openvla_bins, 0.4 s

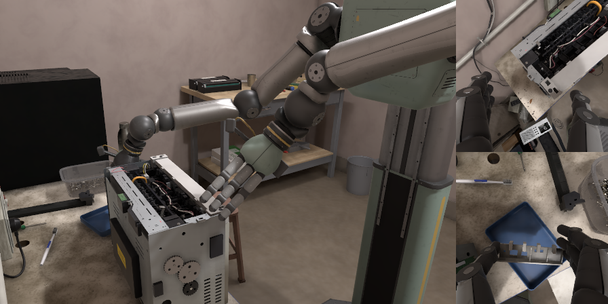R -367 122 1190, -46 83 31, -23 -45 86, 94, tips 0 -62 144, 23 50 147, 0 50 147, -23 60 146. L -8 89 736, -65 74 17, 18 -7 98, 126, tips 0 76 145, 23 -74 147, 0 -74 147, -23 -74 147. Camera 1403, 1 -93 -35

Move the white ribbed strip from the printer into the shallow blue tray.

129 139 132 128 128 128 162 128 130 128 128 127 128 128 127 128 128 126 128 128 128 128 128 128 128 255 128 128 128 128 128 128 128 128 128 128 128 128
